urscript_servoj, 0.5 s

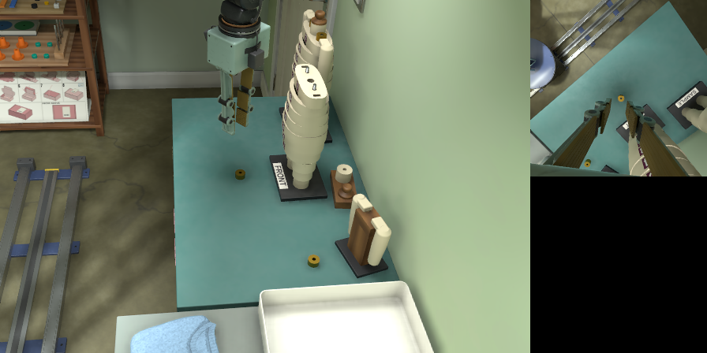R joints 1 45 87 0 48 -95, 898 -19 180, -1 0 -100, 100 6 -1, 36. Torso joints 152. Base. Camera 86 -809 1010, 57 48 -66, 68 -73 7
servoj([0.0204, 0.7927, 1.5226, -0.0062, 0.8320, -1.6501])
rq_move(202)
set_torso([0.152])
set_base([0.000, 0.000, 0.0000])

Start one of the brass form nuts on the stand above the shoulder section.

servoj([0.0324, 0.8953, 1.5294, -0.0004, 0.7187, -1.8433])
set_base([0.000, 0.000, 0.0001])
